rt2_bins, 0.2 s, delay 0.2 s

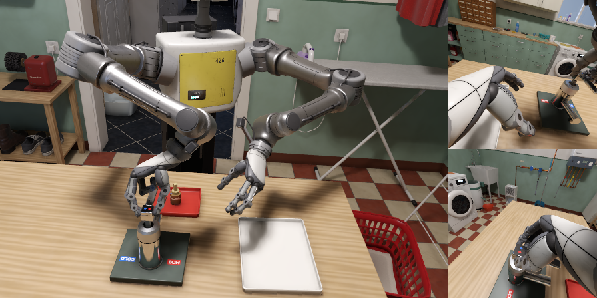R 667 -346 191, 42 -19 -89, -41 -91 0, 22, tips 15 29 134, 26 68 135, 7 68 135, -11 46 60. L 636 -129 154, -5 -70 -71, -100 7 0, 89, tips 10 2 134, 25 -104 136, 7 -104 135, -11 -43 71. Base. Camera 1333 -454 773, -78 35 -52, 37 93 6

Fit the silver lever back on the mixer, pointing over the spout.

0 128 128 125 128 129 127 236 128 128 128 128 128 128 128 128 128 128 128 128 128 128 128 128 128 128 36 128 128 128 128 128 128 128 128 128 128 128 128 128 128 128
